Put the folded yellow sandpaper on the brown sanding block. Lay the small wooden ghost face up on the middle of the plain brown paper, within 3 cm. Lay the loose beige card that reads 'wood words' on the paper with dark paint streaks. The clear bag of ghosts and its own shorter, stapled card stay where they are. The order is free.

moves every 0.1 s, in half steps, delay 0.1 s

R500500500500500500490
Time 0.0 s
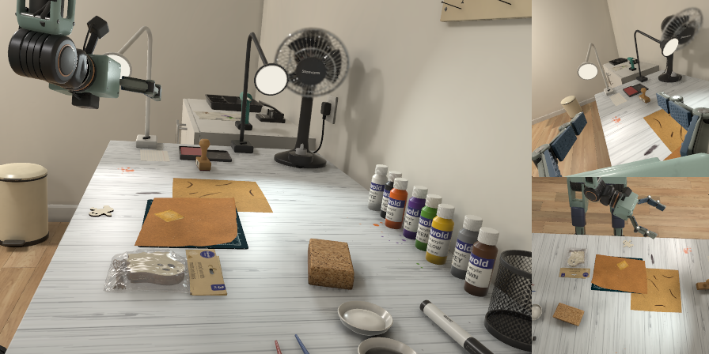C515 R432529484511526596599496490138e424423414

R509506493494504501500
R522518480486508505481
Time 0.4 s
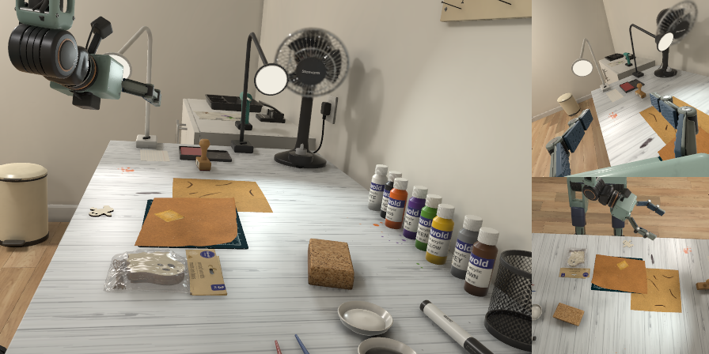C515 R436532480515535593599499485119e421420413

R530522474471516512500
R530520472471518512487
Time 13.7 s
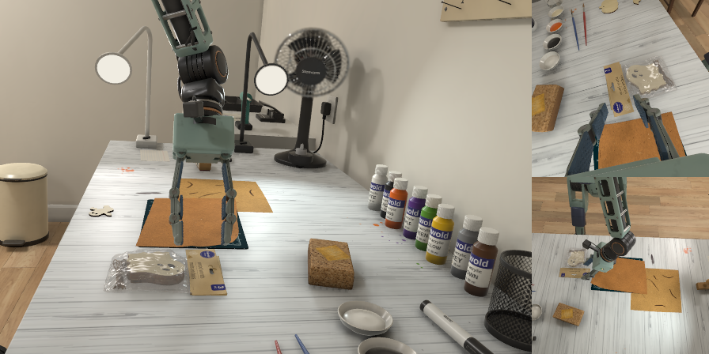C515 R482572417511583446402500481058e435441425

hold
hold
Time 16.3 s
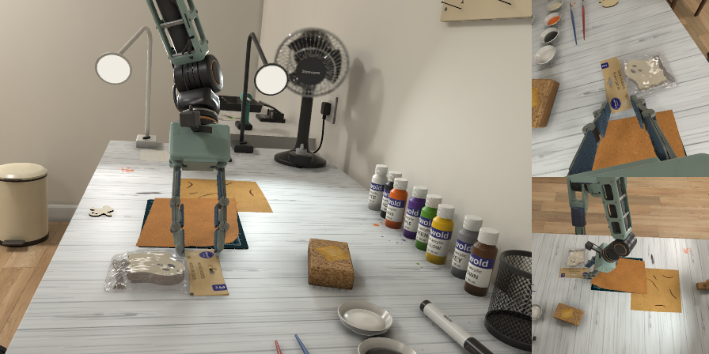C515 R481574419512584447402500478046e435441426

R500460500
R500450500
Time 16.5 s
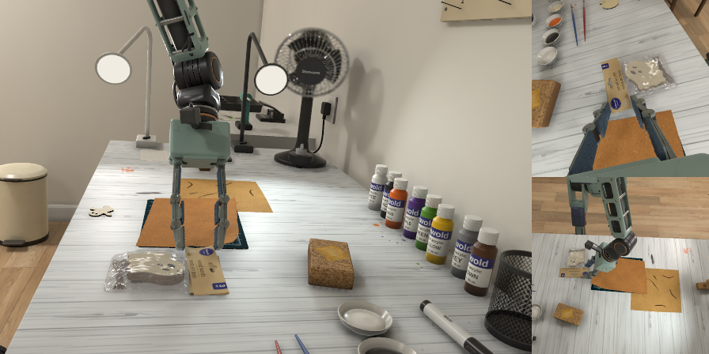C515 R481570419512584447402500478046e434439425

R500464500
hold
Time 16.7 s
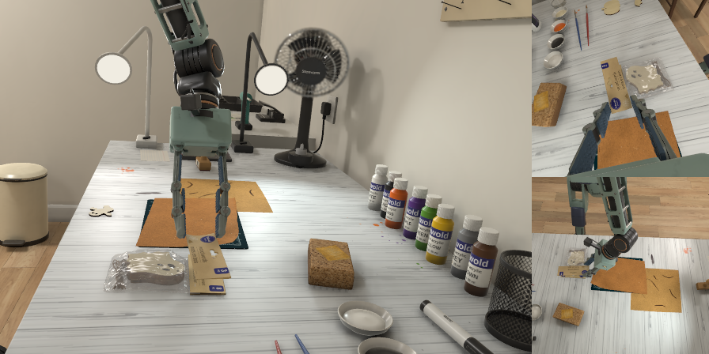C515 R481566419512584447402500478046e432436424

hold
hold
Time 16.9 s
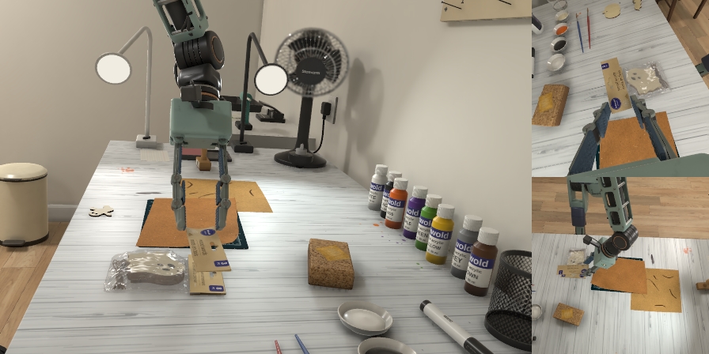C515 R481566419512584447402500478046e432436424

R498468506
R497436514
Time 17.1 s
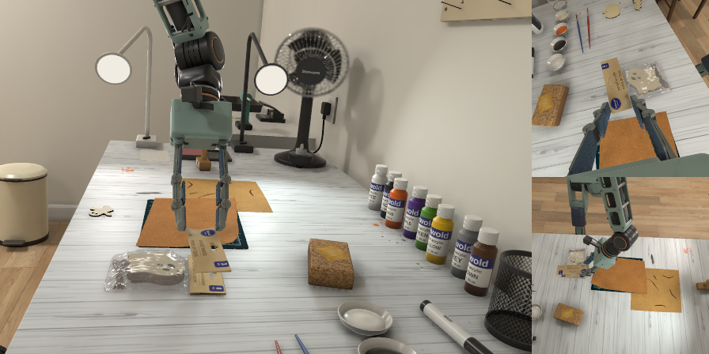C515 R481565419512584447402500478046e431434423

R497414518500496500500
R496412520500492500500
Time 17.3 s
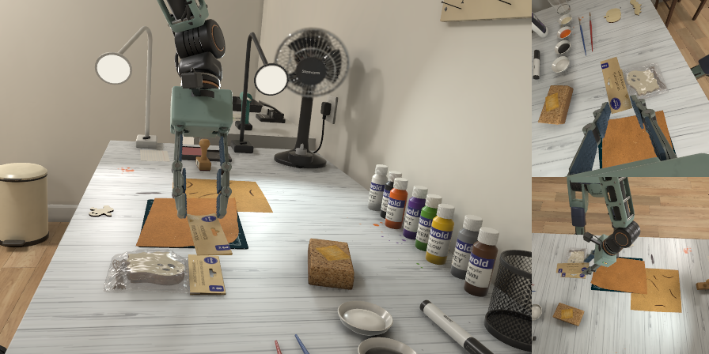C515 R481556421512584447402500478046e427429421

R496418526500480500500
R497434536498470500500
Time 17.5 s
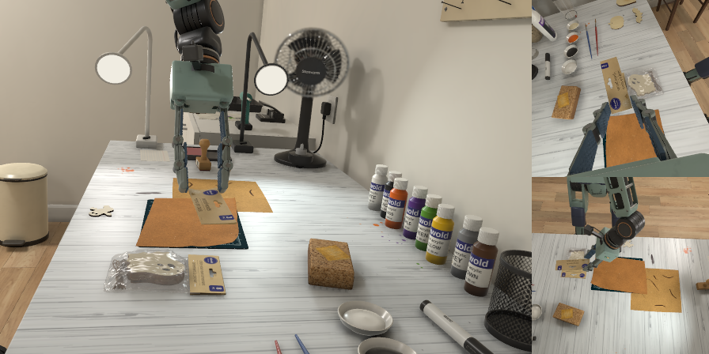C515 R481546423515584448404501473046e422423420

R500450550498464500500
R503464562498462500500
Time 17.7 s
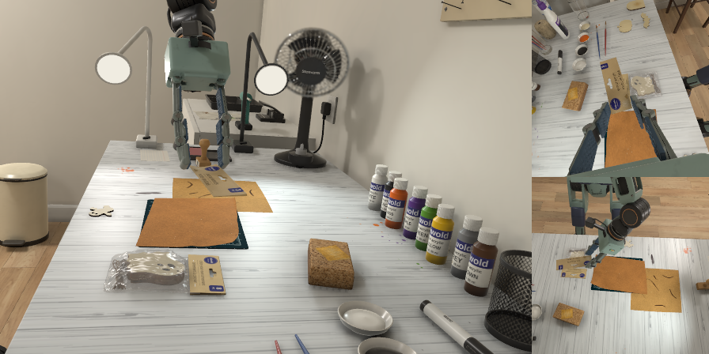C515 R481539429524584451409500458046e417419420

R504478569498464500500
R504492573498464500500
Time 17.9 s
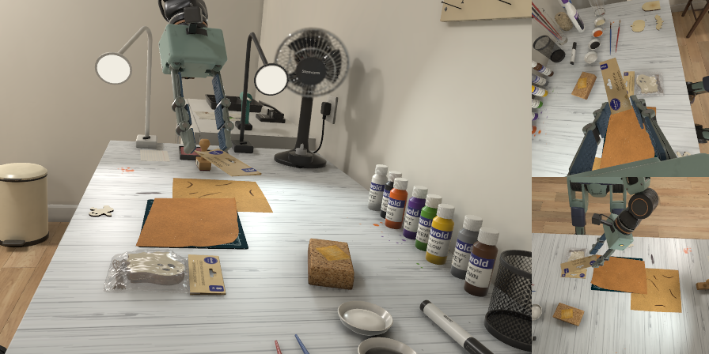C515 R481536435529583453415500448046e415418421

R506498575500462498500
R504500575500464498500
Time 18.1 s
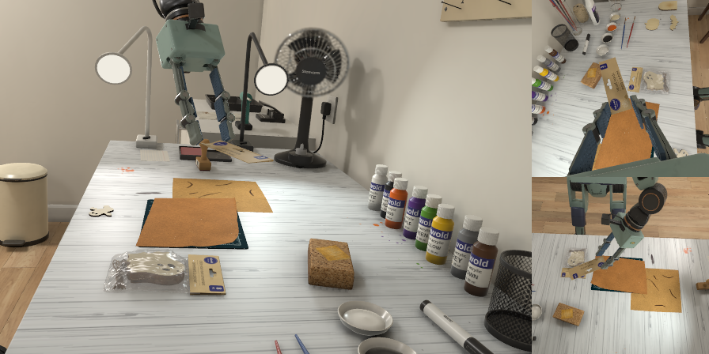C515 R482536445537583459425500434046e414418423

R504500575500464498500
R504500577500462500500
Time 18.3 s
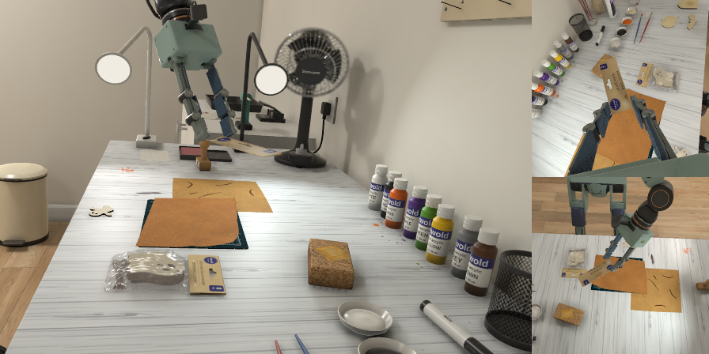C515 R482536451541583462432501427046e413419425

R506500575500462500500
R506500575500464498500
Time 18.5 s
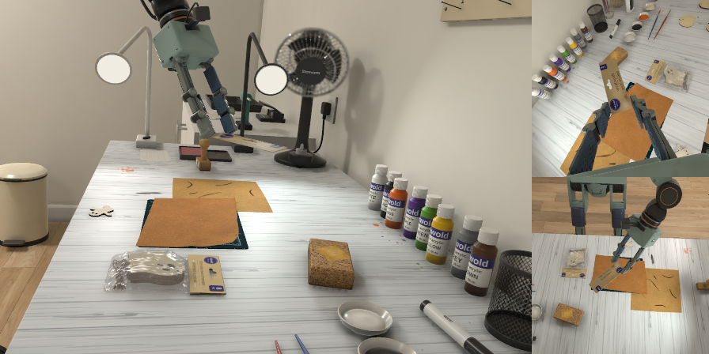C515 R482536459546583469444500417046e413419426

R504500577500464498500
R504500575500462498500
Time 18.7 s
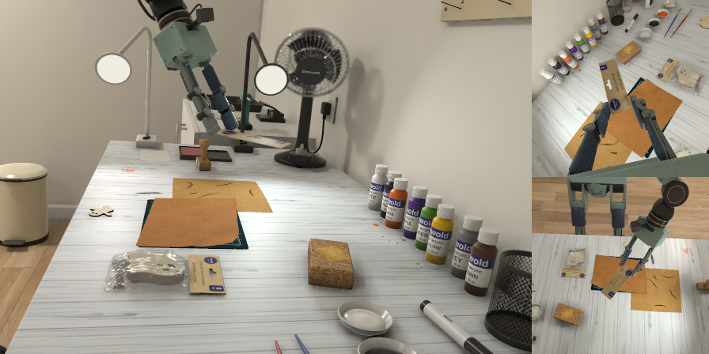C515 R483536470552582477459500409046e413420428

R504500575500462500500
R504500575500464500500
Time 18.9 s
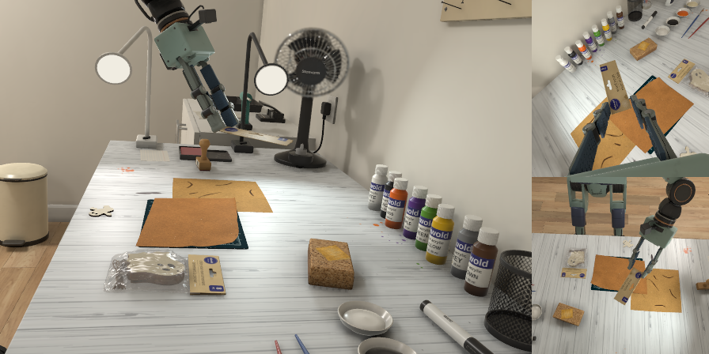C515 R483536476554582483469500405046e413421430

R506498575500464498500
R504498575500462498500
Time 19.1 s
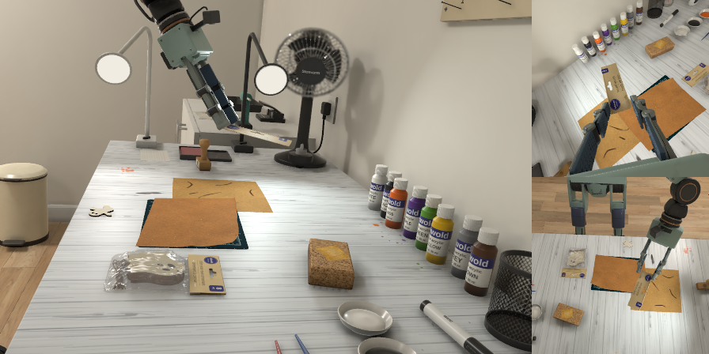C515 R484536484556582490482500402046e414422431

R502502576500462500500
R500508572500464498500
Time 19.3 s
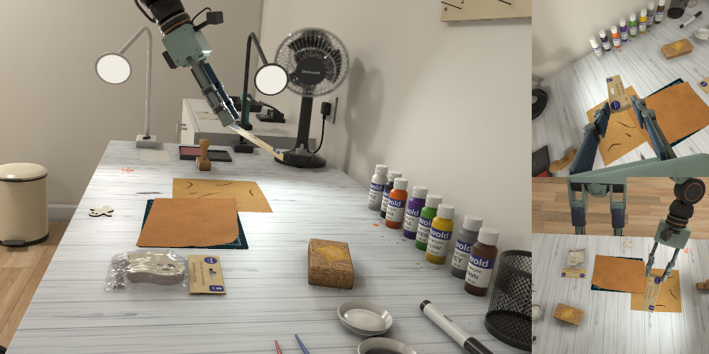C515 R484536495557582500500500400046e415423432

R493522560502462498500
R482540543502464500500
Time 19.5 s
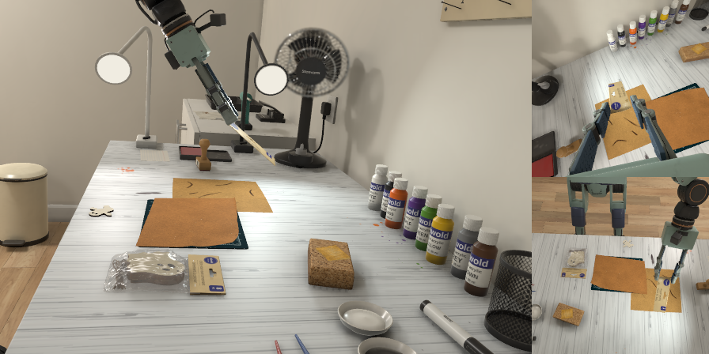C515 R484537501557582506511500401046e416425433

R465554515500472500500
R446566494500480498500
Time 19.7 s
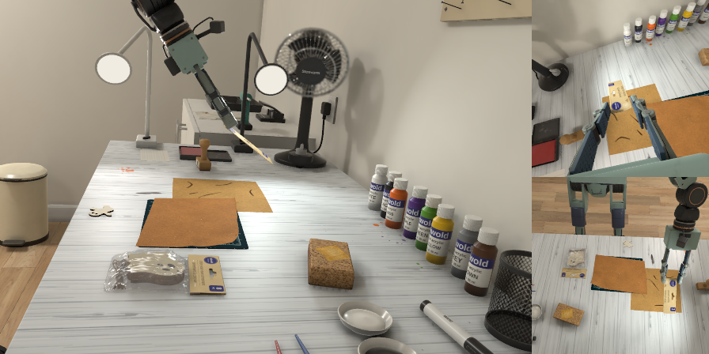C515 R482542504556582513523500403046e416426434

R437574481
R439580481e502522528
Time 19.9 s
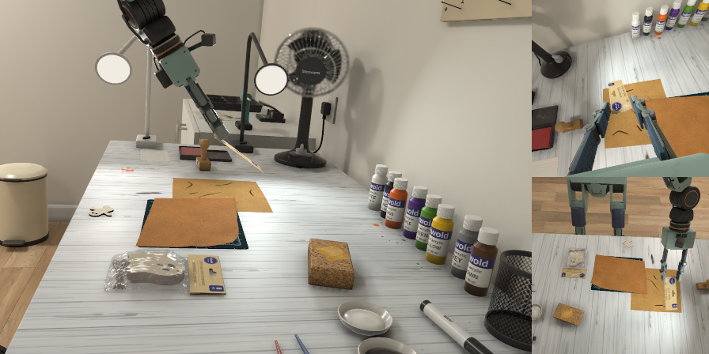C515 R473552502556581517529500404046e415427437

R453588486
R469586489
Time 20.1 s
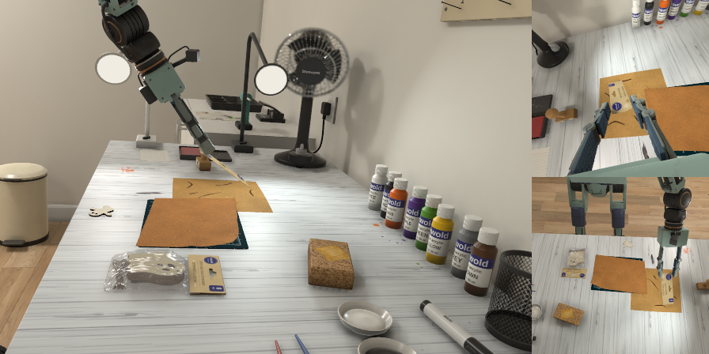C515 R467561500556581517529500404046e416431441

R481572492
R488552495
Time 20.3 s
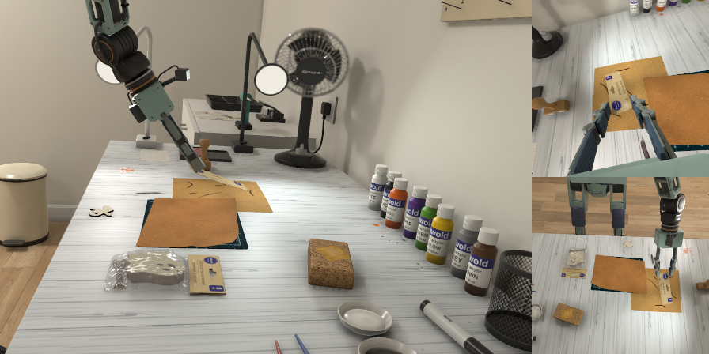C515 R465570499556581517529500404046e418436444

R494528498
R498508500
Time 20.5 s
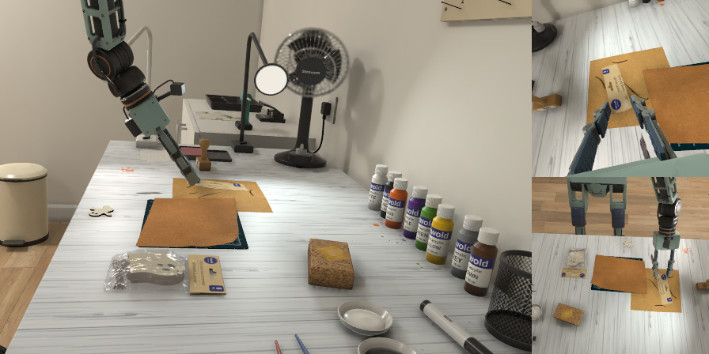C515 R464573499556581517529500404046e420439445

hold
hold
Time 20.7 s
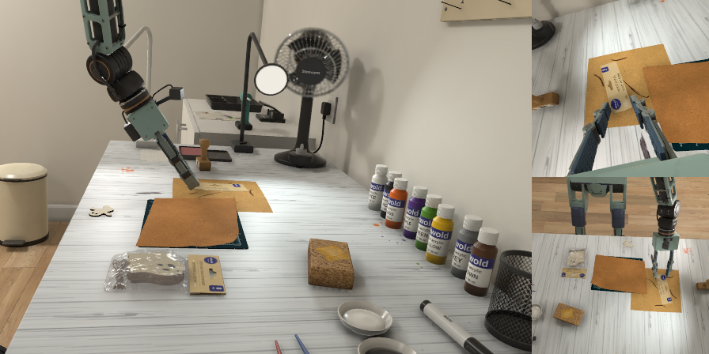C515 R464573499556581517529500404046e420439445

hold
R500502500
R500506500
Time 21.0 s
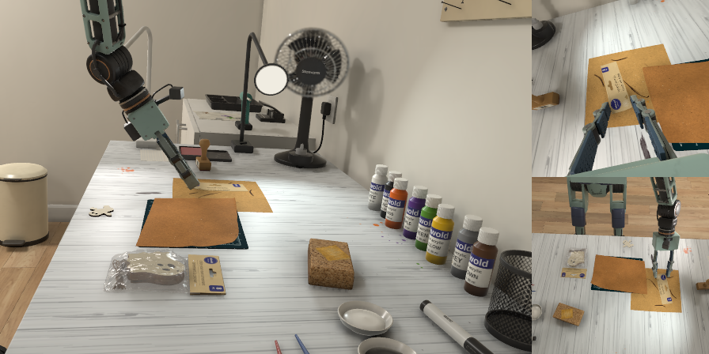C515 R464573499556581517529500404046e420439445

R500508500
R500510500
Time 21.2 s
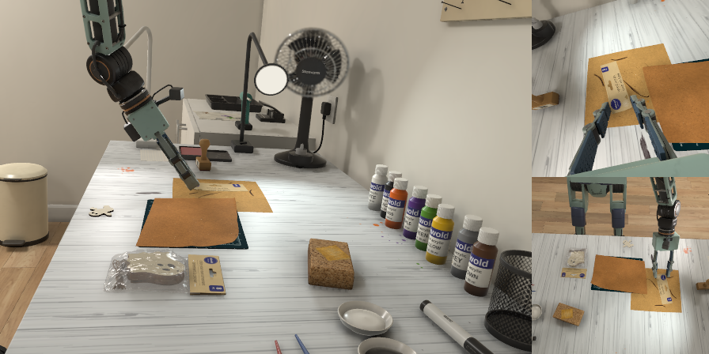C515 R464574499556581517529500404046e420439446

R500510500
R500510500
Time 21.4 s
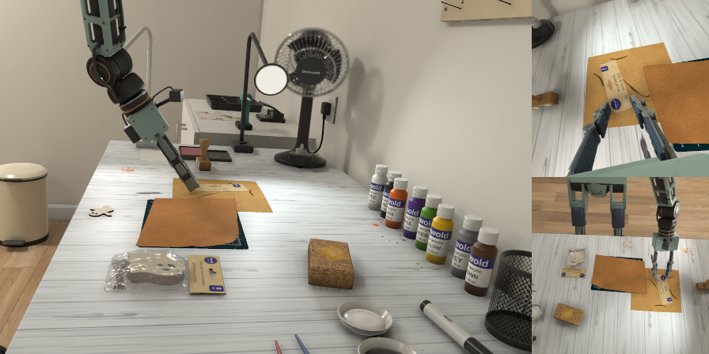C515 R464575499556581517529500404046e420440446

R500500500
hold
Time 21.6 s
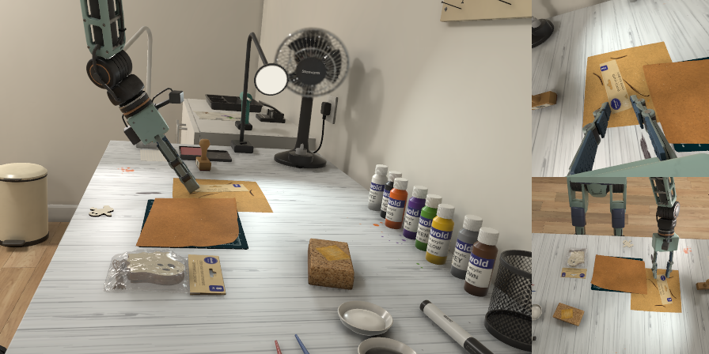C515 R464575499556581517529500404046e420440446

hold
hold
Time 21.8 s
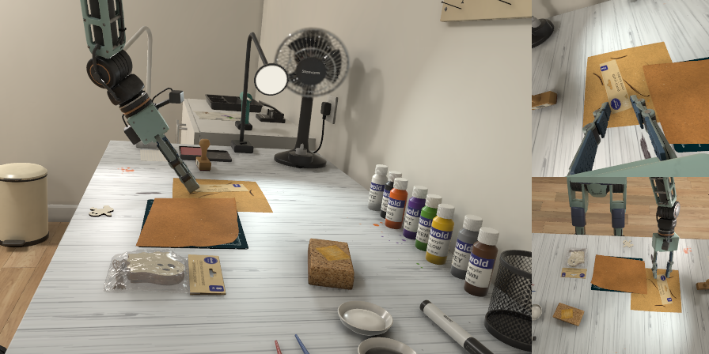C515 R464575499556581517529500404046e420440446

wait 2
R500498500
R500496500500500500512
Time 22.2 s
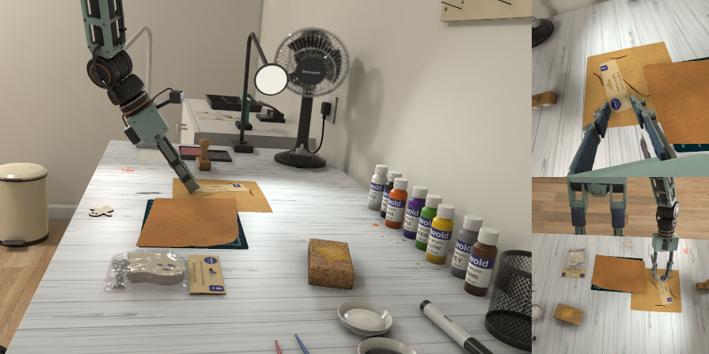C515 R464575499556581517529500404046e420440446

hold
hold
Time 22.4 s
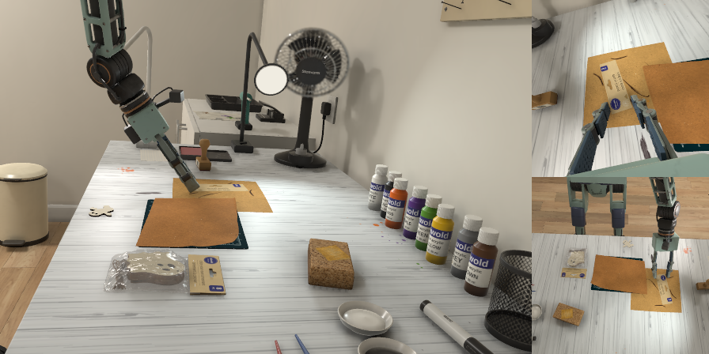C515 R464575499556581517529500404058e420440446

hold
R500498500
R500486500
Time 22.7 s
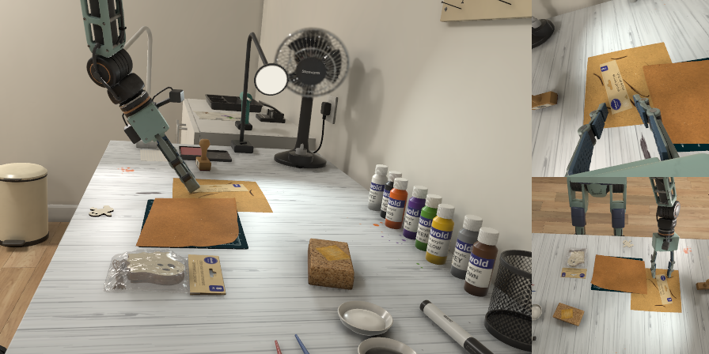C515 R464575499556581517529500404058e420440446

R500476500
R500482500
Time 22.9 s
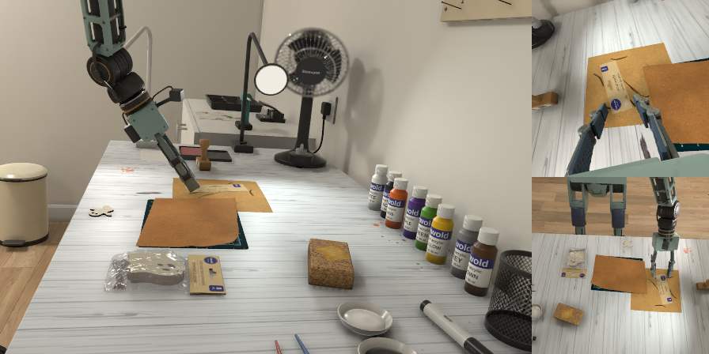C515 R464573499556581517529500404058e419438445

hold
hold
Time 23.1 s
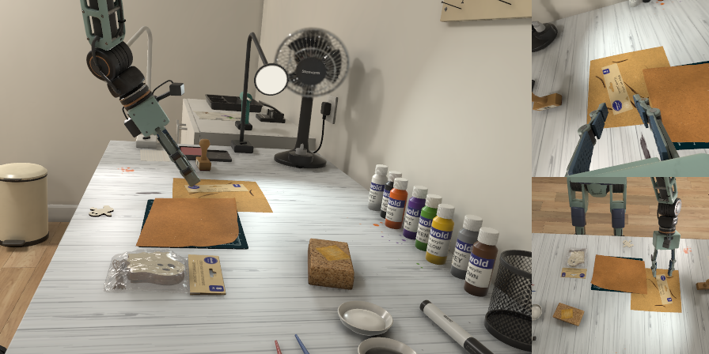C515 R464571499555581517529500404058e419437445

hold
R486480477498496504500
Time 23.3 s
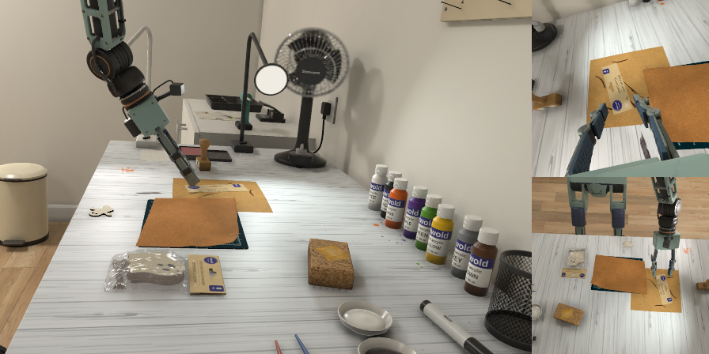C515 R464571499556581517529500404058e419437445

R470464453497492508504
R456462432497490512500
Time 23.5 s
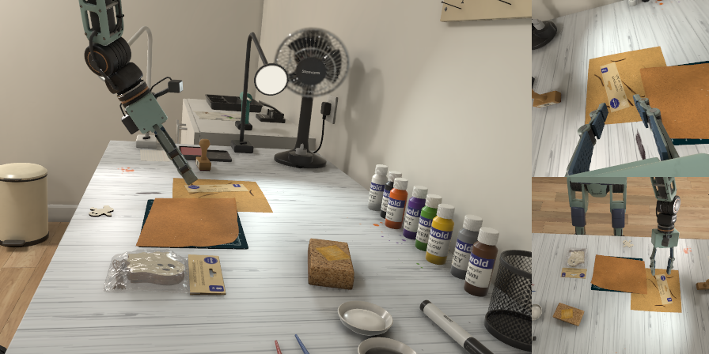C515 R461567494553583518532500405059e417431440

R447472419495488516506
R441484413493486515500
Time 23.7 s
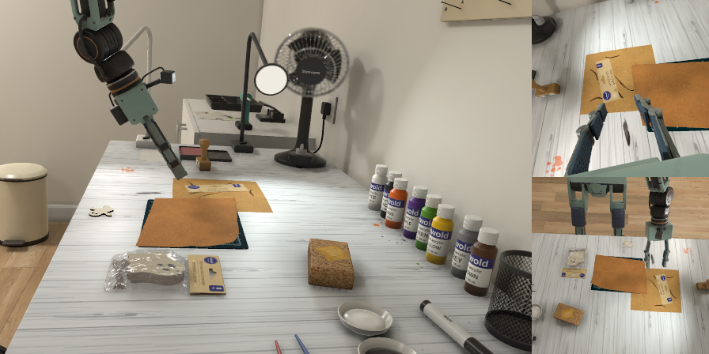C515 R455564486547586519536500407065e415425434

R439494409493488513500
R440504407495492510500
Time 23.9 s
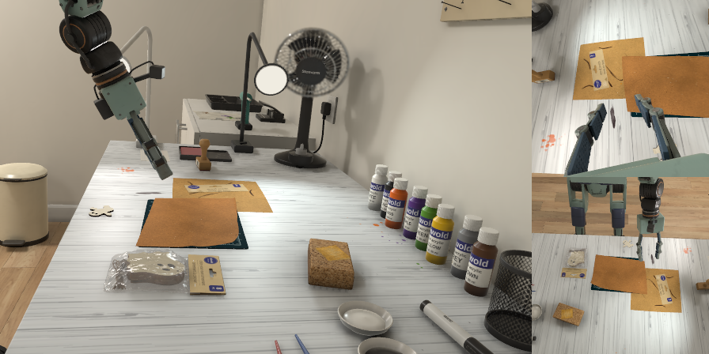C515 R449563476542589519541500409065e413420427

R441512409
R447524415
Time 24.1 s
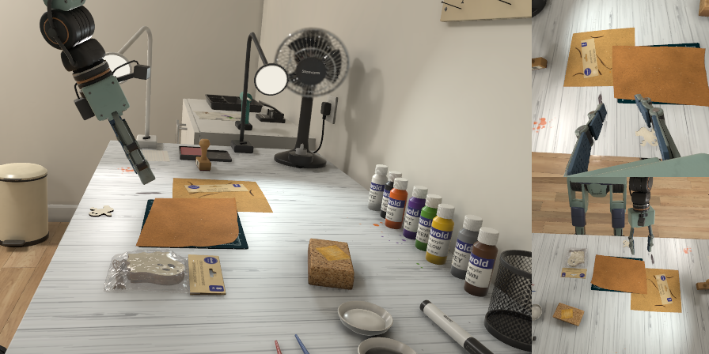C515 R442564466540590519542500409065e414418422

R454534428
R468538453
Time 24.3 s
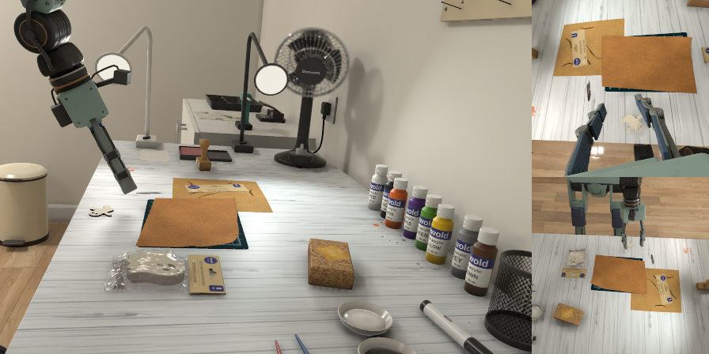C515 R437567457540590519542500409065e419420420

R482536474
R493524489
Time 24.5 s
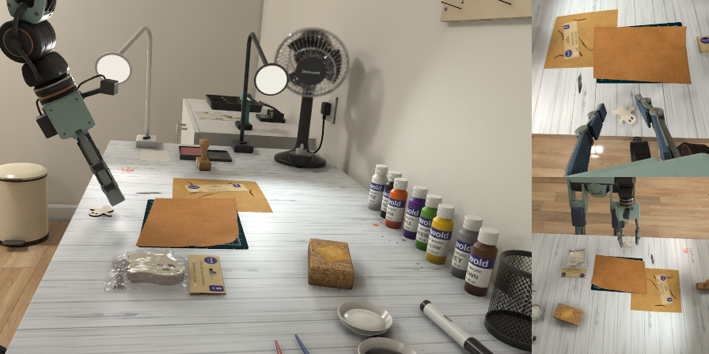C515 R434572454540590519542500409065e423424420

hold
hold
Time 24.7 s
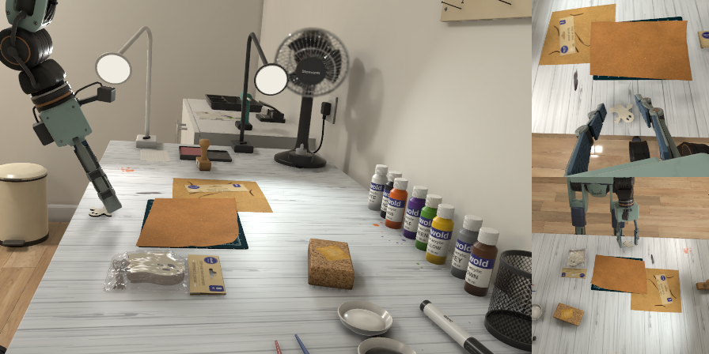C515 R434572454540590519542500409065e424425420

hold
hold
R500504500
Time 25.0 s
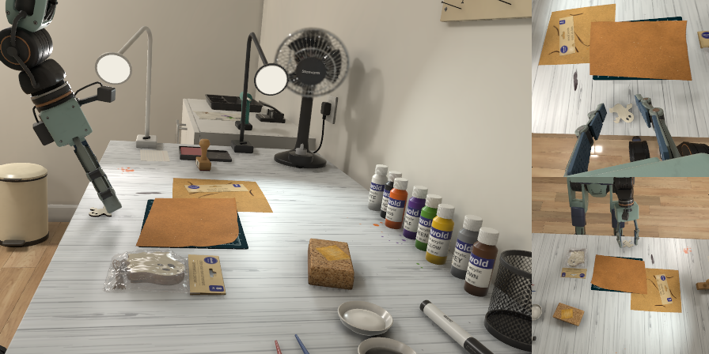C515 R434572454540590519542500409065e424425420

R500508502
R500512502
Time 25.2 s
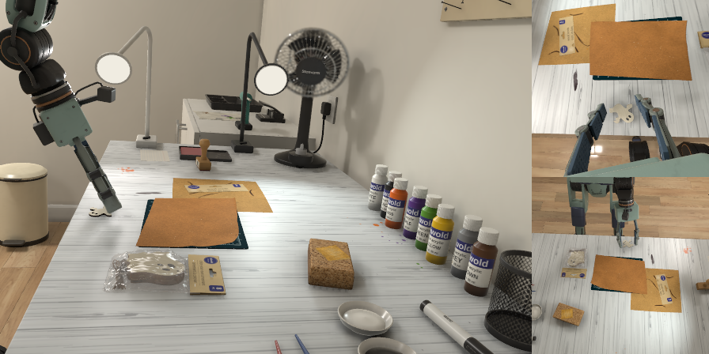C515 R434573454540590519542500409065e425426421

R500512500
R500510500
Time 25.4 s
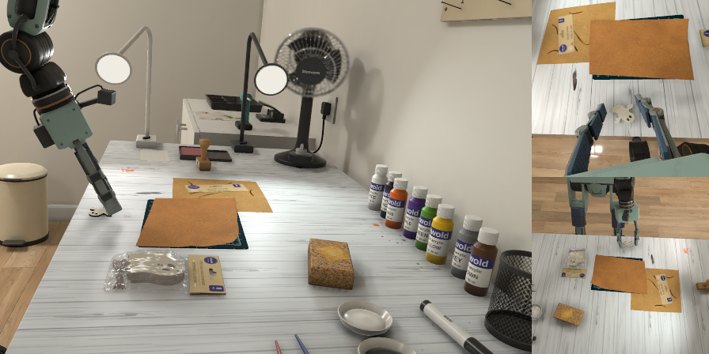C515 R434574454540590518542500409065e426428421

R500508500
R500510500
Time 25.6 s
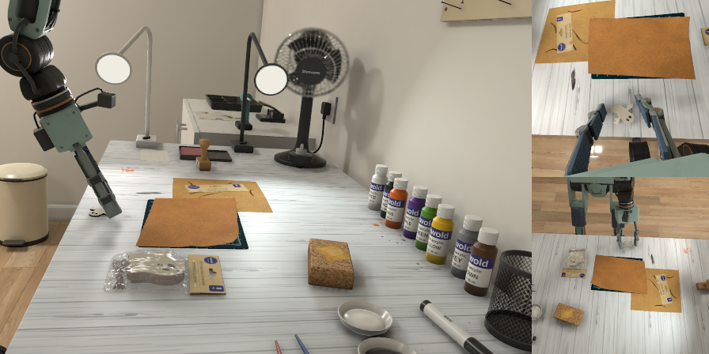C515 R434575454540590518542500409065e427429422

R500500500
hold
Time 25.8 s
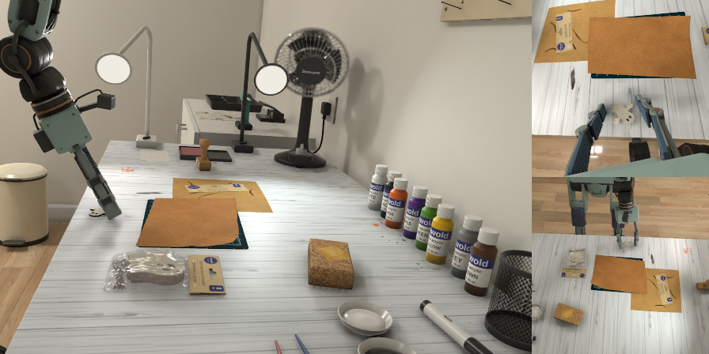C515 R434575454540590519542500409065e427429422

hold
hold
